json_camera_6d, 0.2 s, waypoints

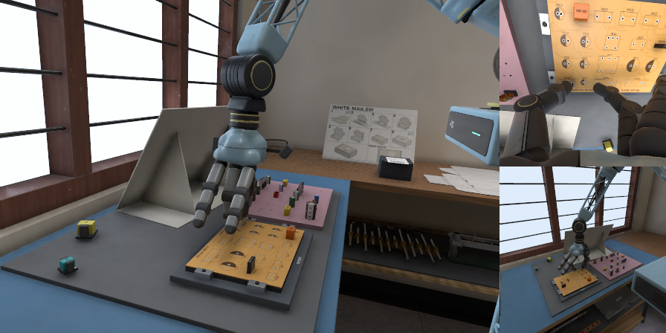R -24 95 701, -7 98 17, -30 14 -94, 38, tips 0 -32 175, 30 125 157, 0 30 178, -30 124 157. Base. Camera 330, 6 -97 -23
{"arm": {"position": [-0.024, 0.095, 0.701], "rotation": [0.949, 0.122, -0.289, -0.305, 0.138, -0.942], "gripper": 0.038, "thumb": [0.000, -0.032, 0.175], "index": [0.030, 0.125, 0.157], "middle": [0.000, 0.030, 0.178], "ring": [-0.030, 0.124, 0.157]}, "base": [0.000, 0.000, 0.000]}

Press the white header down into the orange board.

{"arm": {"position": [-0.026, 0.107, 0.703], "rotation": [0.950, 0.122, -0.287, -0.302, 0.128, -0.945], "gripper": 0.040, "thumb": [0.000, -0.033, 0.176], "index": [0.030, 0.124, 0.157], "middle": [0.000, 0.031, 0.178], "ring": [-0.030, 0.125, 0.157]}, "base": [0.000, 0.000, 0.001]}
